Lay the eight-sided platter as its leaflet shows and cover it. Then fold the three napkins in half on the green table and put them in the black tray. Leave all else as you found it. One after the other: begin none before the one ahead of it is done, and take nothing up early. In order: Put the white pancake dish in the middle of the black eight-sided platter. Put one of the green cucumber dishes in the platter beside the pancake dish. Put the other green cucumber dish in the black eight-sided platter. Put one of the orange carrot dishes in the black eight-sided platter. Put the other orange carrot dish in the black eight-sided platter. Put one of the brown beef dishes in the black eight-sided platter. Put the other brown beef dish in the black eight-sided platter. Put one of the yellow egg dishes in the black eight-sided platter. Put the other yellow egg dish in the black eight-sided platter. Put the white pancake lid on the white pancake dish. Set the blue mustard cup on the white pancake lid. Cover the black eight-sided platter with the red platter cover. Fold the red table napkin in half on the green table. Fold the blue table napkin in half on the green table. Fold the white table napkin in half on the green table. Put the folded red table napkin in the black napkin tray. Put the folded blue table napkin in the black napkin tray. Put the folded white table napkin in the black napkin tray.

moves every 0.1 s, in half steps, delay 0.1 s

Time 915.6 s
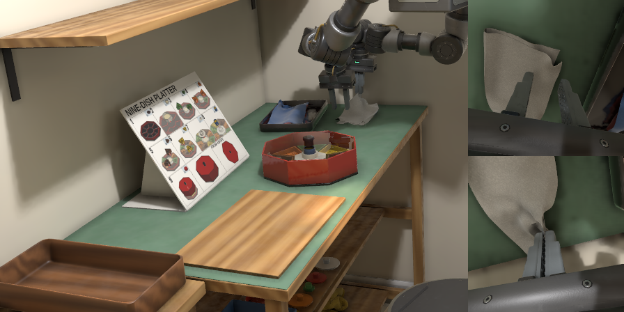C518 R589655874496600508410493543002e657612831 L570658841509598519410500543034e557591765

R496524505501500498500 L505494494500500503500
R495524506501500498500 L505494494503500502500
R494524508 L502494494503500502500
R494522508 L502496494500500503500
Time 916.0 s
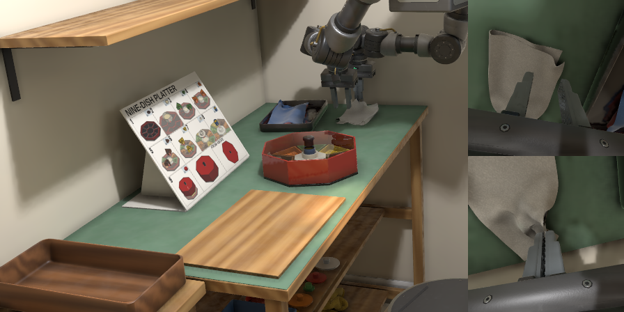C518 R589660875498600508410495543002e656611831 L571656840507598520410498543034e558592764

R492520507 L505498494
R495516506 L507498495
R496514505501500498510 L505498494500498503500
R495512503501500498504 L504498495
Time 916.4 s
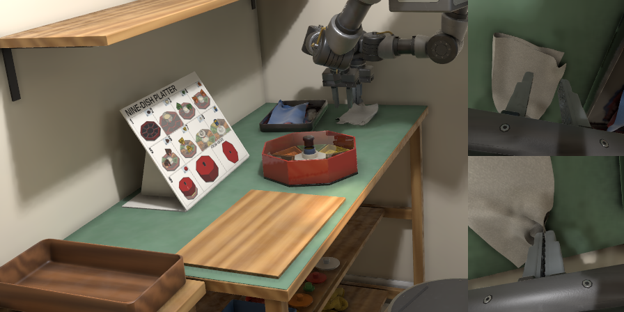C518 R588664877498600508410495543002e653611830 L572656839506598520410497543034e558593763

R495510503502500501507 L505500494
R495506503 L504500495
R495502503500500500513 L504500495
R493500502 L505500497499500502500
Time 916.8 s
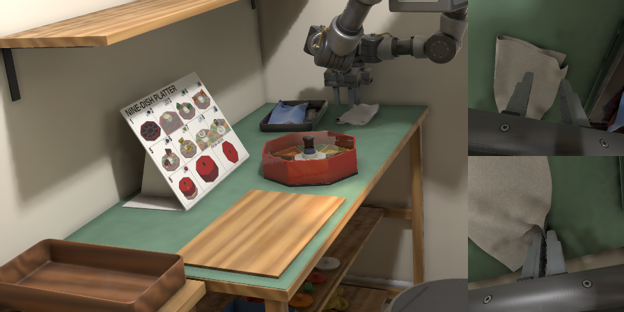C518 R586666877498600509410494543012e652611830 L572656838505598520409496542034e559594762

R493500502500500500506 L505500494
R493498502 L507500495
R495494503500500500504 L506500492
R496488502 L508502493499500502500
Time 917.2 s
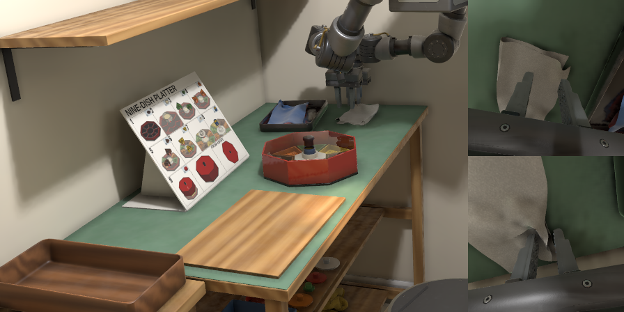C518 R585666878498600509410494543026e651610831 L573656837504598520409495542034e560595762

R499484502 L509502492
R500478500502500501500 L512502494
R501474498500500503504 L513502493
R505474497 L513504493499500502500
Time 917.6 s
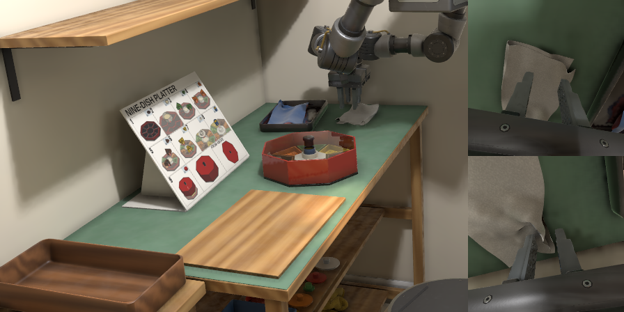C518 R585662878498600510410494543030e651610832 L576656835503598519409495542034e561596761

R512478494 L513504490499500502497
R520486491501500498500 L515504491
R529492490 L515504491497500500500
R537498486 L513502493
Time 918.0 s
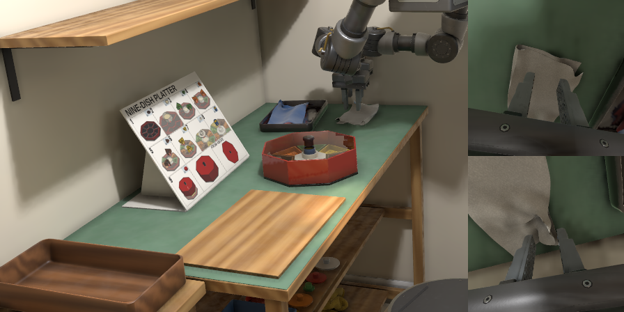C518 R588658877498599510410493543030e654610832 L578657833503598518409495542031e563597760

R539502483 L513502493
R542502483501500498500 L515502491
R542502483 L515504491499500502500
R538502484 L512504492
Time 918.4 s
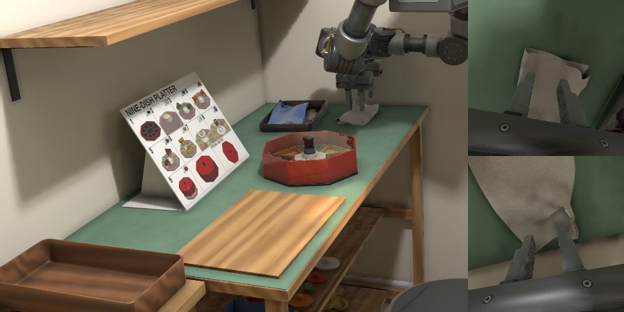C518 R596658874498599511410494543030e662612830 L581658832502598517409495542031e565598760

R531502487500500497500 L509504495
R523500490 L507502495
R513502493
R507500498 L501500498
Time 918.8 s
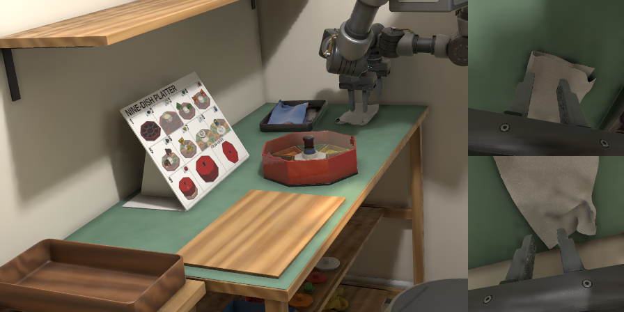C518 R602658871499599511410495543030e669614829 L583658831502599517410494542031e566599759

R503500500
hold
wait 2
L503502500498500499500
R501502498500498500500
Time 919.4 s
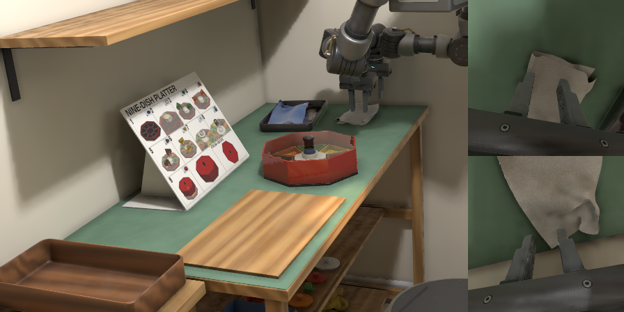C518 R602658871499599510410495543030e670614829 L583658831502599517410494542031e567599759

R501506498501496498500 L506504499
R504508498503496497500 L508508499497502500500
R504510498502494497500 L514512498496502499500
R504512498501492496500 L516512500496500499500
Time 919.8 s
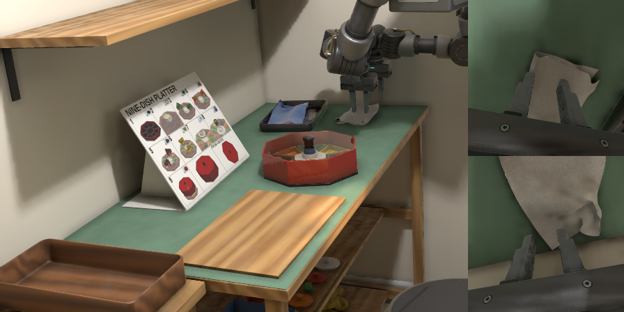C518 R603659871500599511409495541030e670614829 L584659831502599515410496543031e567599760

R503514497501492496500 L514512498496500499500
R504512498 L513512500
R504514498501496498500 L511514499498500499500
R504514498500496497500 L508514499497500498500
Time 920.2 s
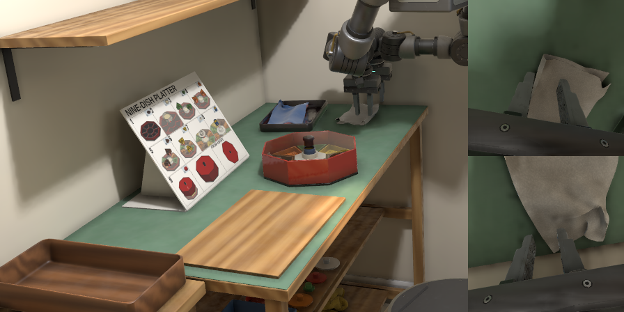C518 R603662870502599512407497537030e671614829 L587662831503599513410497543031e569598761

R504514498 L506514499
R503514500 L506514502
R502514501500500497500 L504514501
R503510500 L503510500500500497500
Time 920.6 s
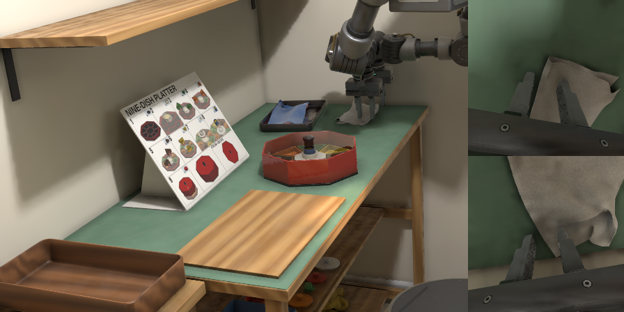C518 R604665870503599512406499535030e671614828 L589665831504599511410499543031e569598761

R502506501 L500506500
R503504500 L500504500
R500502500
hold
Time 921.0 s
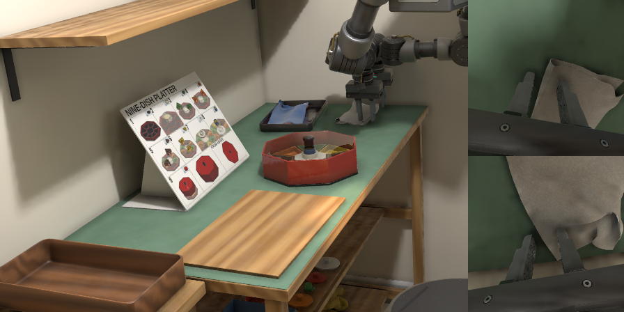C518 R604667870504599512406500535030e670614828 L589667831505599511410500543031e569598761

R500500500 L501500498
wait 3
R501502498 L503502500
hold
R503504500 L503504500
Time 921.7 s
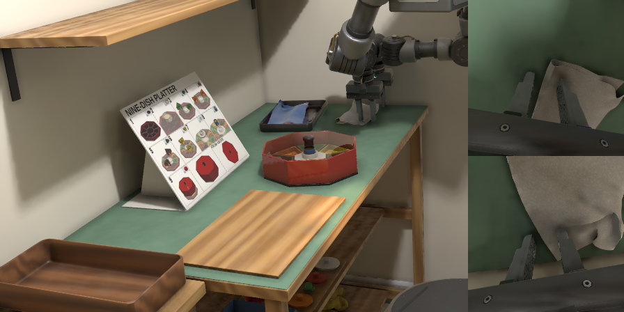C518 R605667870504599512406500535030e670614828 L589667830505599511410500543031e569598761

hold
R500504500 L500504500
hold
R499502502 L500502500
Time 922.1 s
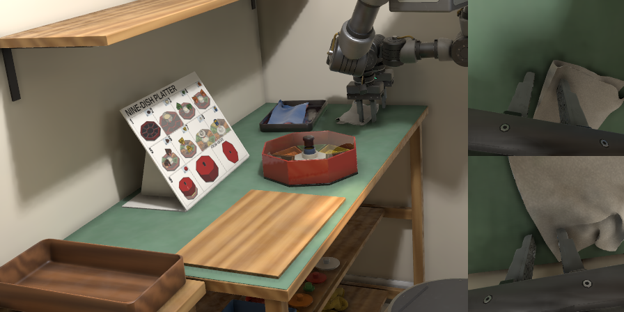C518 R605668870504599512406500535030e671614828 L590668831505599511410500543031e569598761

R500502500 L500502500
R500504500 L500504500
R500504500500500500496 L500504500500500500495
R499502502 L497502500
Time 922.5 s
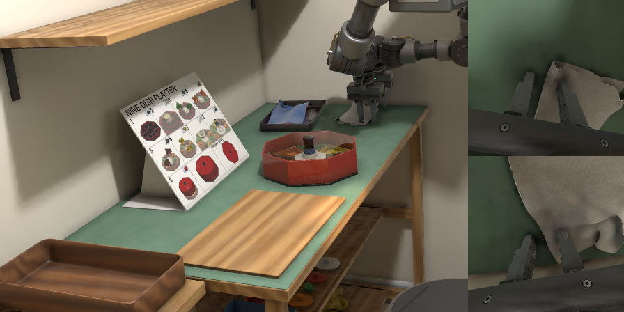C518 R605668870504599512406500535030e670614828 L590668831505599511410500543031e569598761

R496504502500500500491 L496502502500500500491
R496502502 L495504503
R496502502500500500496 L496502502500500500495
R495502503 L495502503
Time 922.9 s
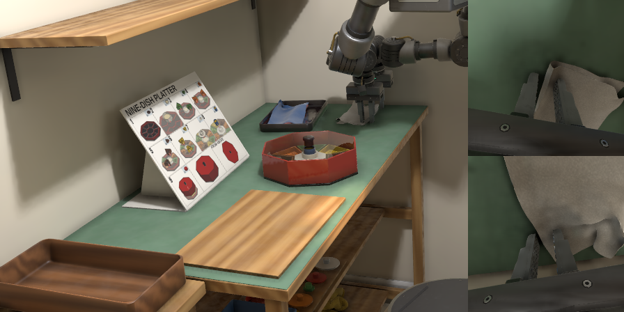C518 R604668871504599512406499535020e670614828 L589668831505599511410500543021e568598761

R493502502500500500496 L495502503500500500495
L493502502
R494504501498500499494 L493502502500500500494
R492502504498500499494 L492502504500500500494
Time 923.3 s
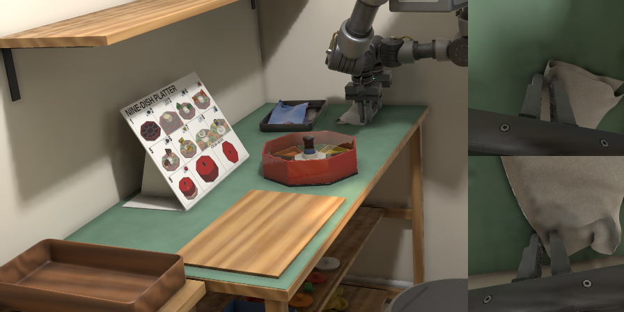C518 R603668871504599512406499535012e669614828 L588668831505599511410499543011e568598761

R492502504500500500495 L492504504
hold
hold
L497502500
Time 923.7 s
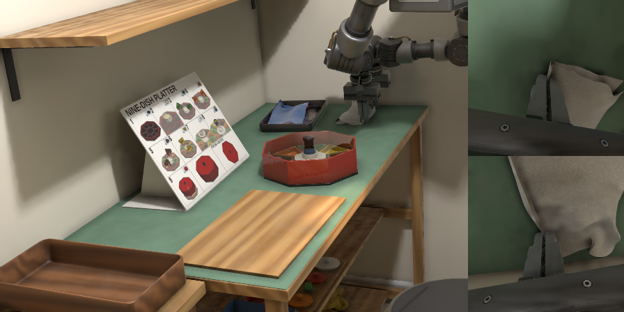C518 R602668871504599512406500535002e668614828 L587668832505599511410500543002e567597762

hold
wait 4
Le491494505
Le475480516
Le464470522
